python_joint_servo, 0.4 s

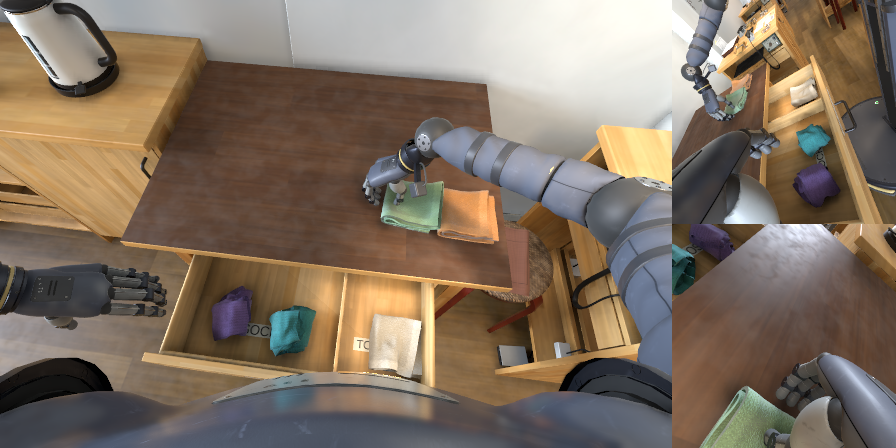R joints 56 30 -82 71 81 -52 -41, 538 -122 821, -6 -21 -98, 23 95 -22, 34, tips 15 23 124, 21 71 125, 4 71 125, -12 72 122, -28 74 110. L joints 42 108 -86 129 126 -36 -93, 230 350 963, 0 0 -100, -18 98 0, 96, tips 15 22 118, 21 -115 119, 4 -115 120, -12 -116 116, -28 -113 96. Torso joints 804. Base. Head 0 62. Camera 114 0 1496, 47 0 -88, 0 -100 0
right.servo_j([0.972, 0.518, -1.433, 1.244, 1.412, -0.915, -0.711])
right.gripper.move(0.034)
right.move_thumb(0.015, 0.023, 0.124)
right.move_index(0.021, 0.071, 0.125)
right.move_middle(0.004, 0.071, 0.125)
right.move_ring(-0.012, 0.072, 0.122)
right.move_little(-0.028, 0.074, 0.110)
left.servo_j([0.731, 1.888, -1.505, 2.243, 2.191, -0.632, -1.622])
left.gripper.move(0.096)
left.move_thumb(0.015, 0.022, 0.118)
left.move_index(0.021, -0.115, 0.119)
left.move_middle(0.004, -0.115, 0.120)
left.move_ring(-0.012, -0.116, 0.116)
left.move_little(-0.028, -0.113, 0.096)
torso.move(0.804)
base.move(0.000, 0.000, 0.000)
head.move(0.000, 1.082)

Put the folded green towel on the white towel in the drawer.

right.servo_j([1.000, 0.494, -1.468, 1.234, 1.360, -0.967, -0.649])
right.gripper.move(0.022)
right.move_thumb(0.015, 0.029, 0.124)
right.move_index(0.021, 0.067, 0.125)
right.move_middle(0.004, 0.063, 0.125)
right.move_ring(-0.012, 0.064, 0.122)
right.move_little(-0.027, 0.066, 0.110)
left.servo_j([0.731, 1.888, -1.504, 2.244, 2.190, -0.632, -1.620])
left.move_index(0.021, -0.114, 0.119)
left.move_middle(0.004, -0.116, 0.120)
left.move_ring(-0.013, -0.116, 0.116)
left.move_little(-0.028, -0.112, 0.096)
